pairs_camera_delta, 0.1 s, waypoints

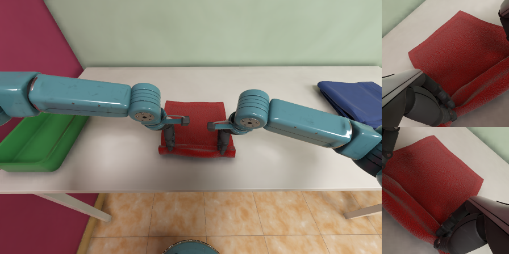R 106 75 526, -8 86 50, 0 -51 86, 1, tips 14 36 125, 20 52 126, 5 52 125. L -70 63 523, 8 87 49, 0 50 -87, 1, tips 14 -38 125, 21 -54 125, 4 -55 126. Base. Head 0 50. Camera 1292, 0 -64 -77

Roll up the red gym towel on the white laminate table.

R: position x=+0 y=-8 z=+8 rotation rx=-10.0 ry=-0.1 rz=-0.1 grip=-1 thumb thumb_x=+3 thumb_y=+19 thumb_z=-7 index index_x=-1 index_y=-12 index_z=-5 middle middle_x=+0 middle_y=-2 middle_z=-1 | L: position x=+0 y=-8 z=+8 rotation rx=-9.8 ry=+0.1 rz=+0.0 grip=-1 thumb thumb_x=+2 thumb_y=-18 thumb_z=-6 index index_x=-1 index_y=+10 index_z=-4 middle middle_x=+1 middle_y=+6 middle_z=-2 | base forward=+0 left=+0 turn_left=+0.0 | head pan=-0.2 tilt=-0.1
